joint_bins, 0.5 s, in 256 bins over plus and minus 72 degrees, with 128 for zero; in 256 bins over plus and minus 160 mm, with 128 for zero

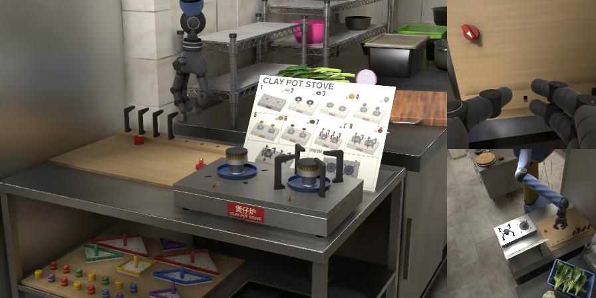R joints 84 65 -101 70 -72 5 44, 762 -726 949, 2 5 -100, 61 79 5, 23, tips 0 -24 176, 15 22 178, -15 22 178. Torso joints 863. Base. Camera -1323 -910 1450, 96 4 -29, 4 -100 -2

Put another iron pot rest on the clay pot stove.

127 104 128 101 126 133 114 39 128 128 128 128 128 128 128 128 128 128 128 128 128
